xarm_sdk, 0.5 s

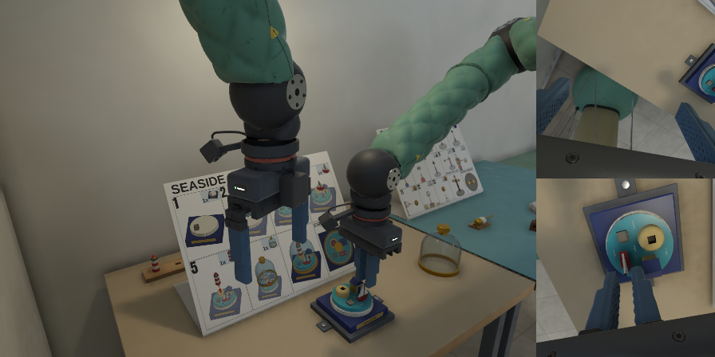R 478 -282 91, 0 1 -100, 94 -35 0, 14. L 512 -48 249, 0 0 -100, 0 -100 0, 110. Camera 254 270 490, 60 -73 -32, -78 -63 -4
right.set_servo_cartesian([477.7, -281.5, 91.4, -180.0, -0.3, 69.5])
right.set_gripper_position(110)
left.set_servo_cartesian([511.7, -48.3, 248.7, -179.9, 0.2, 0.0])
left.set_gripper_position(850)

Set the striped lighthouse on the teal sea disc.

right.set_servo_cartesian([551.6, -256.1, 190.6, -180.0, -0.3, 69.5])
right.set_gripper_position(251)
left.set_servo_cartesian([511.6, -47.8, 248.7, -179.9, 0.1, 0.0])
